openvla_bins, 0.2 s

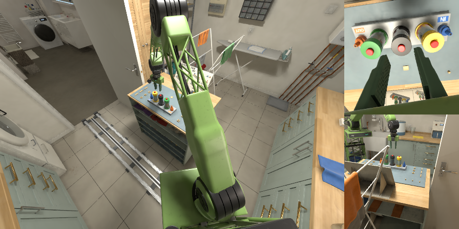R -127 -225 1087, 0 64 77, -85 -41 33, 40. Base. Head -8 50. Camera 1759, 0 -64 -77

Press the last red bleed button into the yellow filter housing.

141 138 111 128 116 114 97 128 128 128 128 128
